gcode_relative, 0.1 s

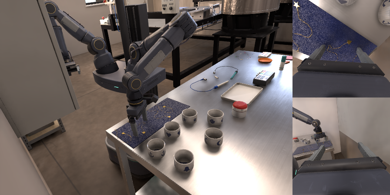R 387 -72 204, 47 88 -7, 88 -47 2, 110. L 364 408 20, -1 3 -100, 96 29 0, 104. Camera 853 898 545, -65 -58 -49, -61 78 -11

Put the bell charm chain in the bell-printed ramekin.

T2 G91 G1 X0.4 Y0.2 Z-1.9
